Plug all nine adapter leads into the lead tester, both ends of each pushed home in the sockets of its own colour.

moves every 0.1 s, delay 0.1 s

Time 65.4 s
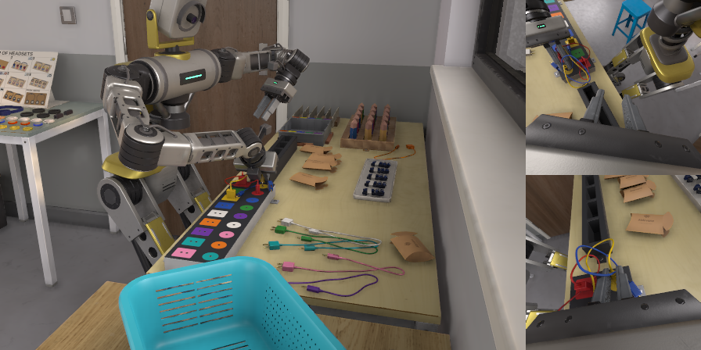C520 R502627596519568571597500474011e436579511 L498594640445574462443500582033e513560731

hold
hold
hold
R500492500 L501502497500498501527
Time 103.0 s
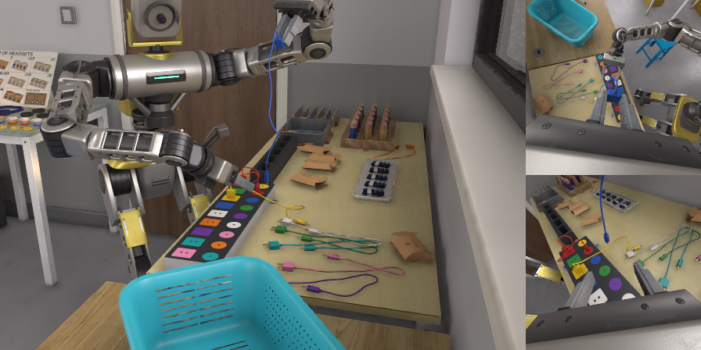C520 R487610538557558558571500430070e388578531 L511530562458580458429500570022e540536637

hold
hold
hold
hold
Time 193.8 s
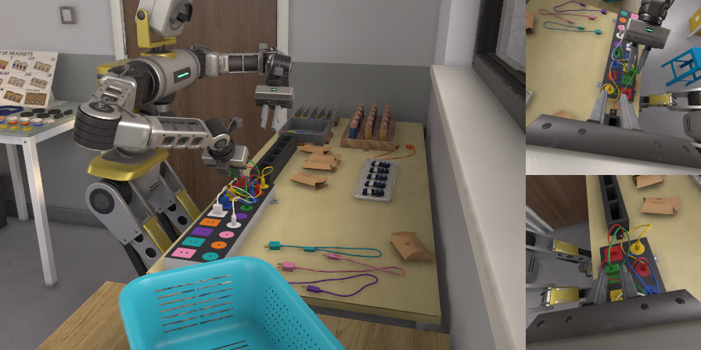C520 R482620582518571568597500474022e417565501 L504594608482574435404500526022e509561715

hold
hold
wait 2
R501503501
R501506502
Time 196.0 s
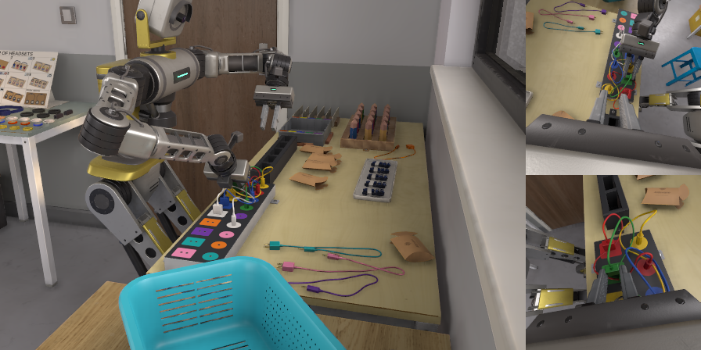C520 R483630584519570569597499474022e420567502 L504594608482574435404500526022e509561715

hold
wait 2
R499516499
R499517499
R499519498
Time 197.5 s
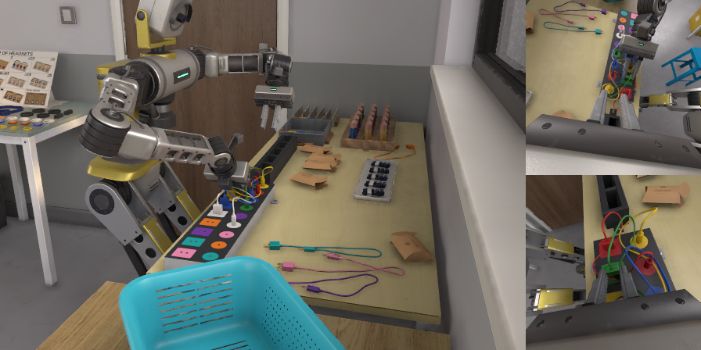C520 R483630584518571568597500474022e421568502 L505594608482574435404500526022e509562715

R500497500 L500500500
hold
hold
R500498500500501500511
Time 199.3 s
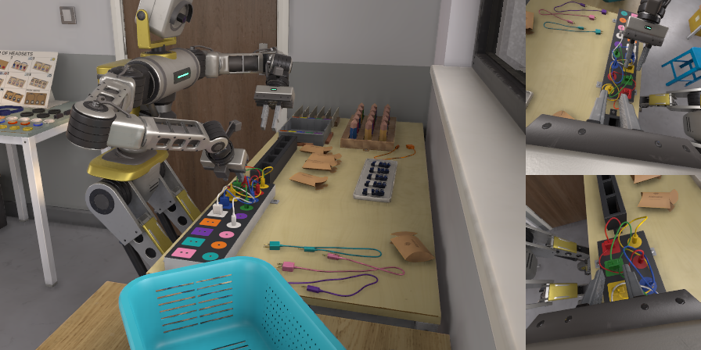C520 R481619577518573566596500473033e413563501 L505594608482574435404500526022e509561715

R497461487496500501500
R497469491497499501500
R498479494498499501500
R499487496498500501500
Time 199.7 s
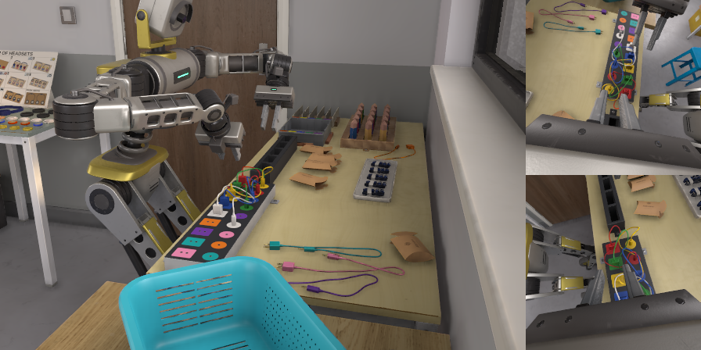C520 R479602572517576562597500474033e407559501 L505594608482574435404500526022e509561715

R500494498
hold
hold
hold
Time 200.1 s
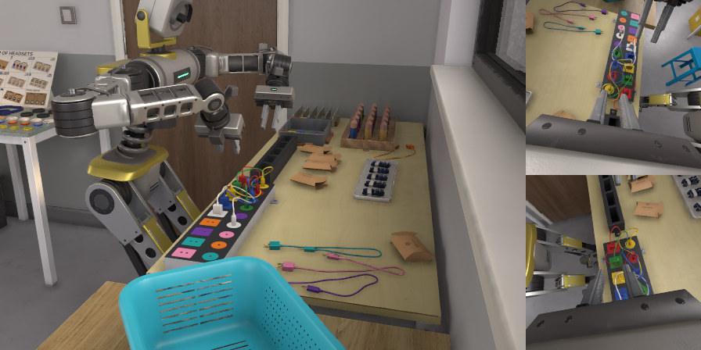C520 R479599571517578561597500474033e407559501 L505594608482574435404500526022e509561715

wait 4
B499500502
B495500509
R500500500 B490500520
R500500500 B484500531
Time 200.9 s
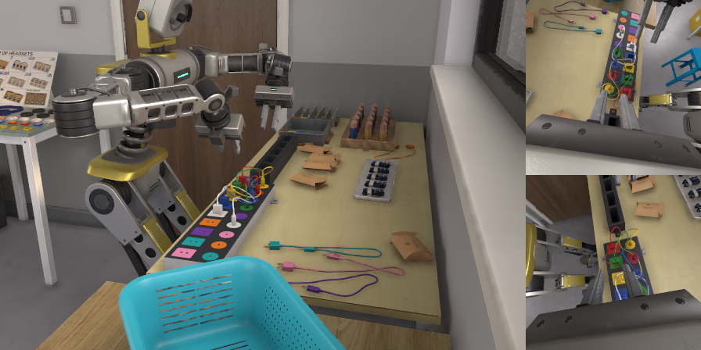C520 R479599571516577561597500475033e408559501 L504594608483574435403500525022e507561716

L500500501 B478499540
R500500501 B473499549
B469498557
B465498565
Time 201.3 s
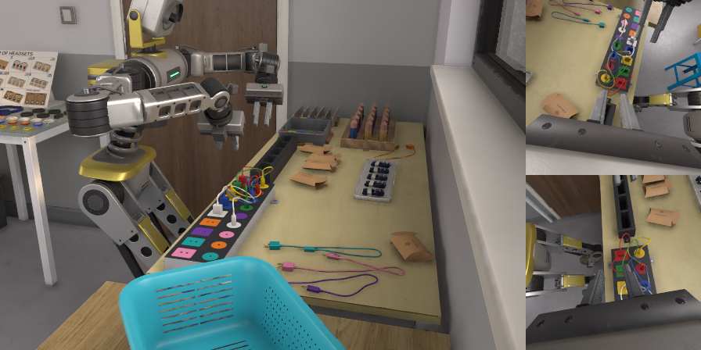C520 R477599581509577563599500486033e415559503 L498594621490574434401500514022e489561728

R500500500 B462497571
L499499501 B460497575
L500500501500499500500 B458497578
R500500500 L500500500 B457497580
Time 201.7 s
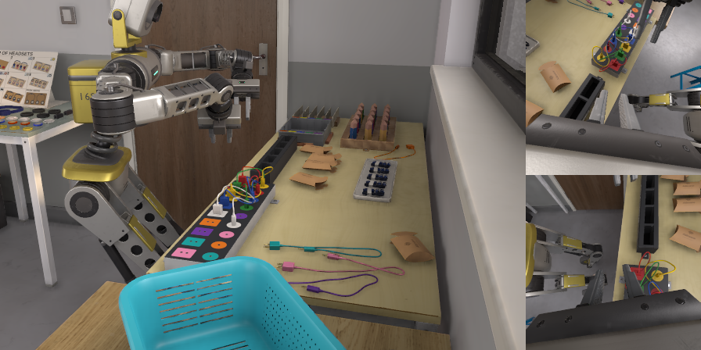C520 R471599597496578563600500507033e426559508 L482594641504574433400500493022e452561743

B457497581
B457497580
B458497577
B460497574
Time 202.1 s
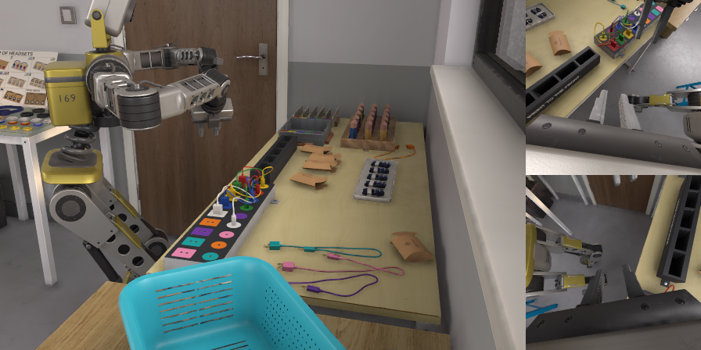C520 R459599615481578560595500530033e437559517 L460594659521574436405500469022e405561752

B463497569
B467498562
B471499555
B475499547
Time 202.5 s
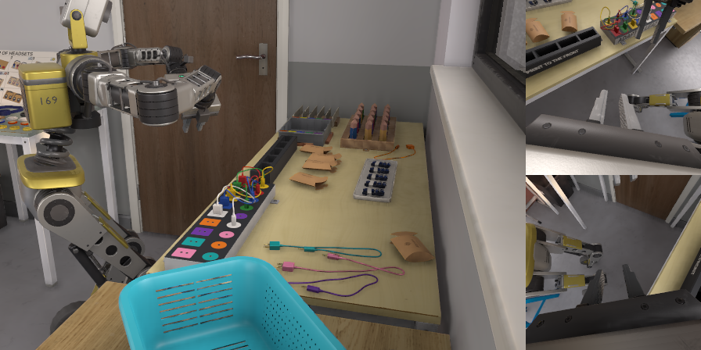C520 R446599626469578555587500550033e444559526 L437594670534574442413500450022e365561749

B480499538
R501500499 L501500499 B485499527
B491500517
R501500499 L501500499500501500500
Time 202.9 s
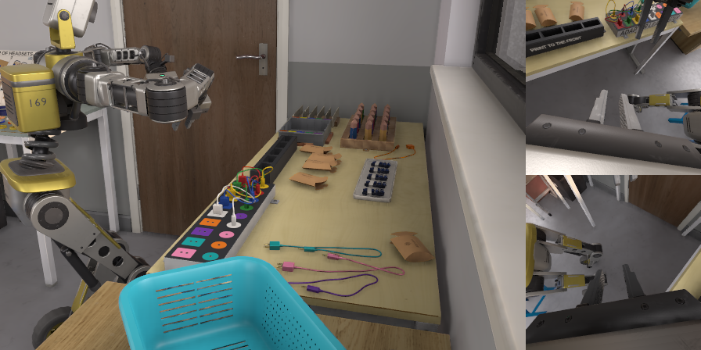C520 R437599632463578551580500559033e448559532 L424594674540574446420500440022e342561744

hold
L501501500
hold
hold
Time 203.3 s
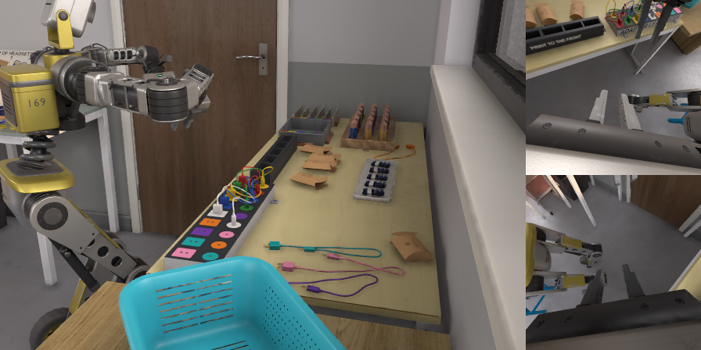C520 R437599632462578550580500560033e448559533 L423594675540574446420500440022e341562744

hold
B504500502
B511500504
B520500507
B528500511
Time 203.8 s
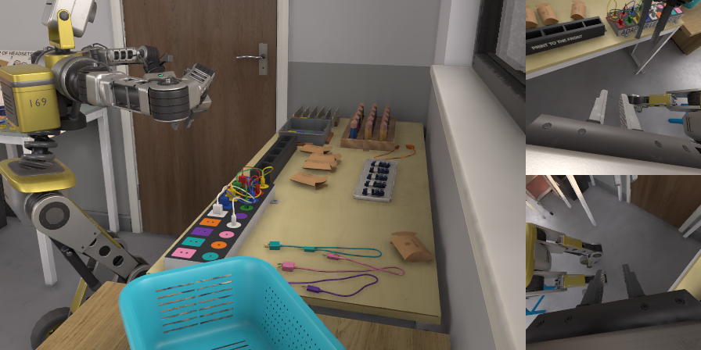C520 R438599633462578550579500561033e450559534 L424594676541574447420500439022e342562745

B535500514
B542501516
B548501519
B554501521
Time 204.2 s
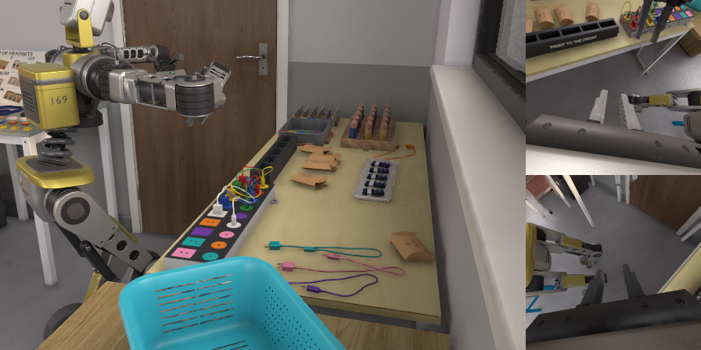C520 R449599646460577549577500564033e464559547 L433594688543574448423500436022e348562753

B559501523
B564502525
R500500501 B567502526
B570502527
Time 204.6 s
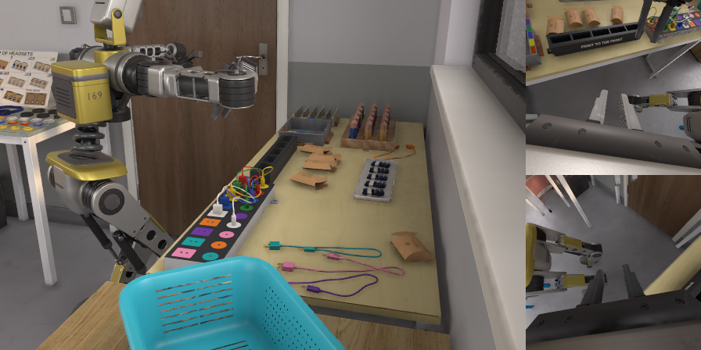C520 R466599668457577546573500569033e488559571 L448594709546574451427500431022e358562769

B571502528
B572502529
B572502528
B571501527
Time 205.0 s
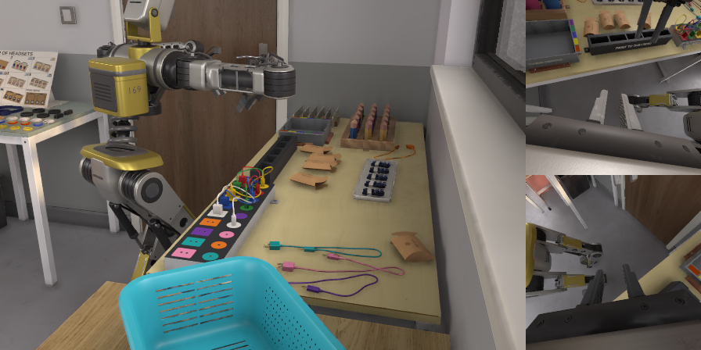C520 R485599698453578542566500575033e515559603 L463594737550574455433500425022e369562789

B569501527
B566502526
B562502525
B557501523
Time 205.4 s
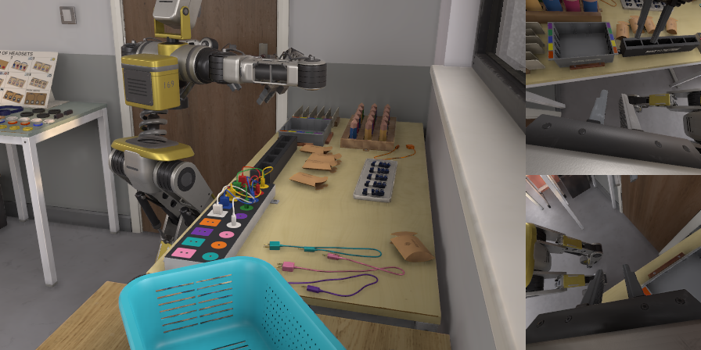C520 R502599728450577538560500580033e539559635 L477594765553574459440500420022e379562809

B552501520
B546501518
B540501515
R500500499 B533500513
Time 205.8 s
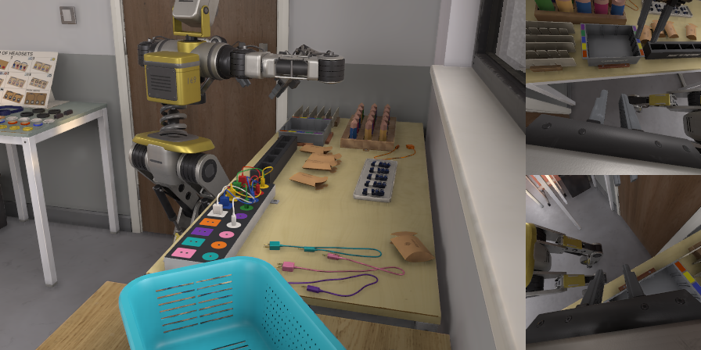C520 R512599751447578535555500583033e556559661 L485594787556574463445500417022e385562825

B525500510
B517500507
B509500503
hold
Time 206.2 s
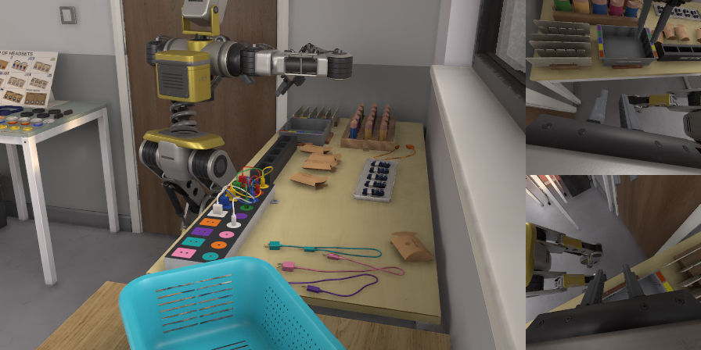C520 R517599763446578533552500585033e563559675 L489594798557574464447500415022e387562833

hold
hold
hold
hold
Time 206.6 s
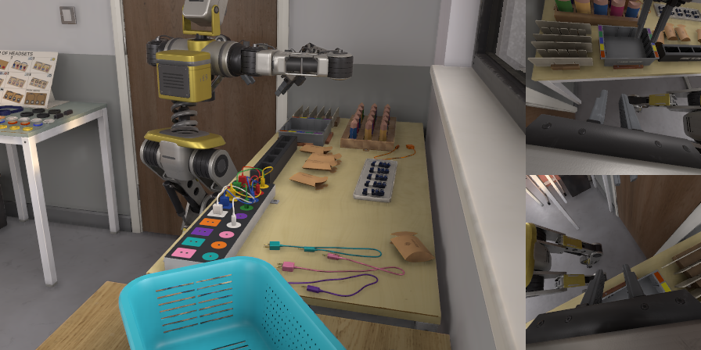C520 R517599764446578533552500585033e564559675 L489594799557574465447500415022e387562833

R511499502497506499500
R524498505494513499500
R538497507491521499500
R548497507488527499508
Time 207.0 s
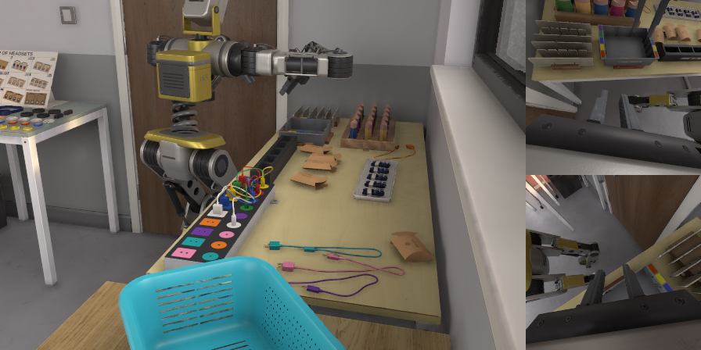C520 R524598765451580535563504578033e564558675 L489594799557574465447500415022e387562833

R554496506487532499500
R557495505487534500500
R557495502488535500500
R556495498490535500500
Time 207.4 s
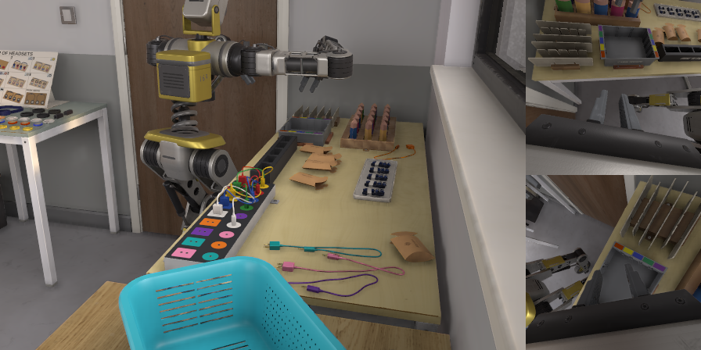C520 R548596768469587538591516538041e563558675 L489594799557574465447500415022e387562833

R555495495491535500500
R554495492492536501500
R552495490494536502500
R550495488495537502500
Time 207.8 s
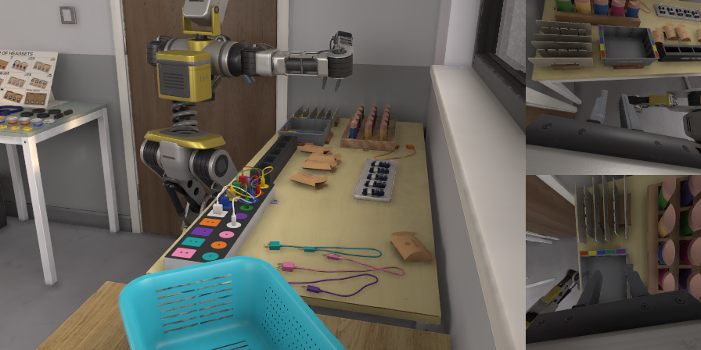C520 R571594765488592538597519485041e563557675 L489594799557574465447500415022e387562833

R549496486495537502500
R547497484496537502500
R545498482498537503500
R543499480499537503500
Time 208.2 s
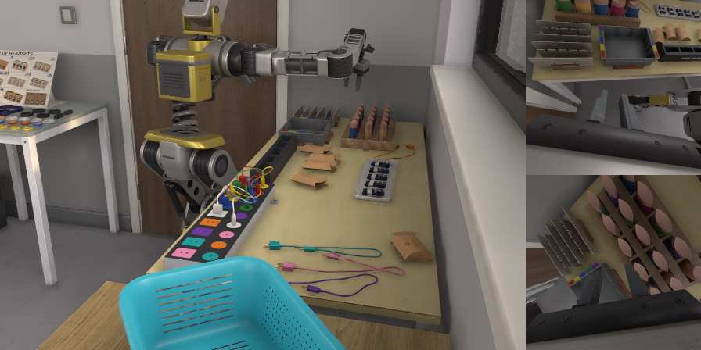C520 R592593759504594534574520436041e563557674 L489594799557574465447500415022e387562833

R541500479499537504500
R538502479500537504500
R535504478501536504500
R534505477502536504500
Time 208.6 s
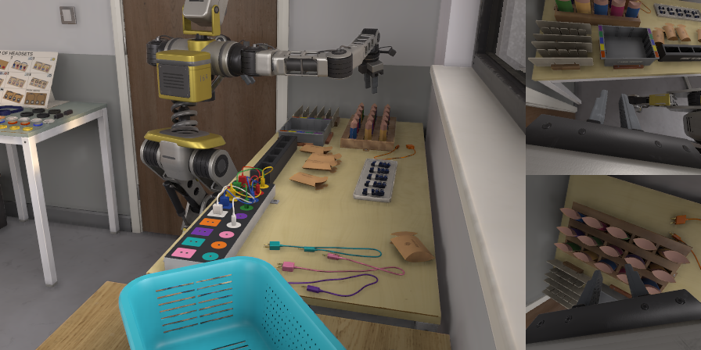C520 R609593749516595528528523407041e563557674 L489594799557574465447500415022e387562833

R532507476503536505500
R529509477503536505500
R526510477504536506500
R524512477504535506500
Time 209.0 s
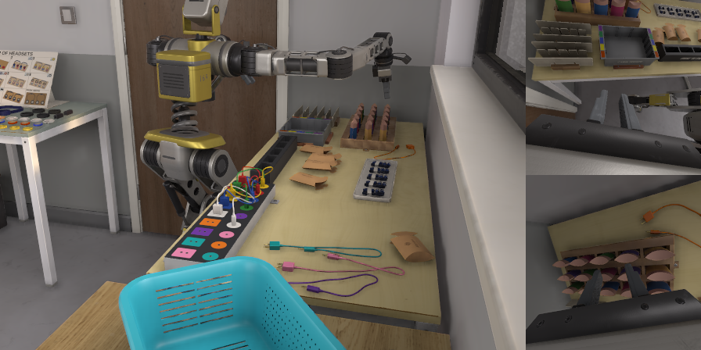C520 R622596739522595522474527407041e563558674 L489594799557574465447500415022e387562833

R521515477505534506500
R519518477505534506500
R517520477505534507500e500498499 Le500500501
R514522477506534508500
